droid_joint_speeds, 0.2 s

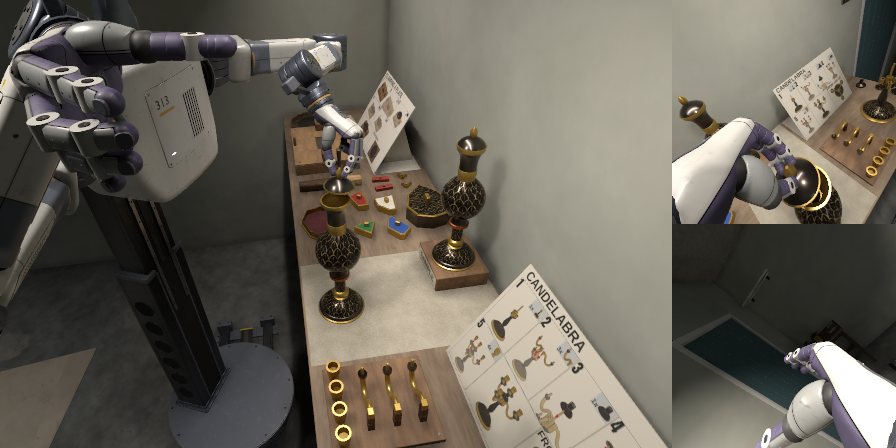R joints 66 69 -16 128 21 -99 136, 492 -452 802, 100 -1 2, -1 -100 0, 96, tips 15 -12 123, 21 106 124, 4 106 125, -13 107 122, -28 104 102. L joints 78 51 -76 139 52 -79 95, 435 78 416, 0 -35 -94, -100 1 0, 8, tips 15 -32 124, 23 -57 125, 6 -53 125, -10 -43 56, -22 -42 51. Torso joints 885. Base. Camera 665 -672 884, -25 75 -62, 96 28 -5

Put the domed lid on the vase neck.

[0.00, 0.00, 0.00, 0.00, 0.00, 0.00, 0.00, 0.00, 0.000, 0.000, 0.000, 0.000, 0.000, 0.000, 0.000, 0.000, 0.000, 0.000, 0.000, 0.000, 0.000, 0.000, 0.000, -0.02, 0.04, 0.01, 0.00, 0.00, 0.08, -0.05, 1.00, 0.000, 0.000, 0.000, 0.000, 0.000, 0.000, 0.000, 0.000, 0.000, 0.000, 0.000, 0.000, 0.000, 0.000, 0.000, -0.001, 0.000, 0.000, 0.00]
